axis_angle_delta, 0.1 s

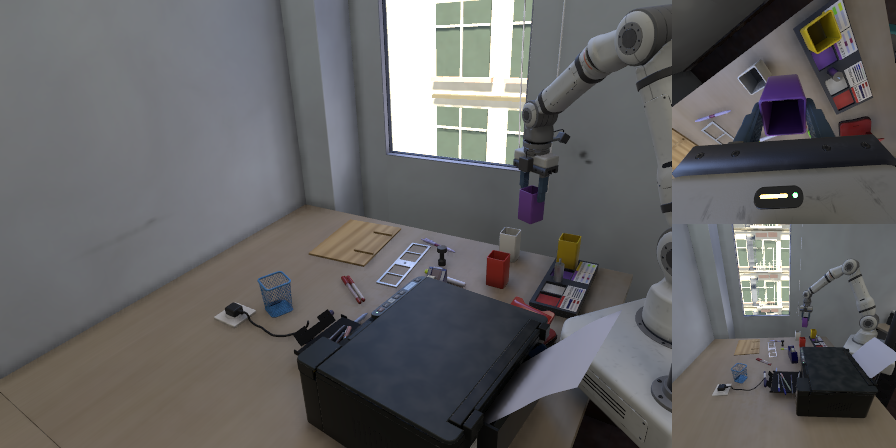R 566 -12 232, 1 0 -100, -98 -20 -1, 50. Base. Camera -523 786 785, 88 -19 -43, -26 -96 -9

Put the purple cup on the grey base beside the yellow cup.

position: -5.5 -2.6 -0.5; rotation: -0.03 0.01 1.00 16.0; gripper: 4.6
base: 0.0 0.0 0.0
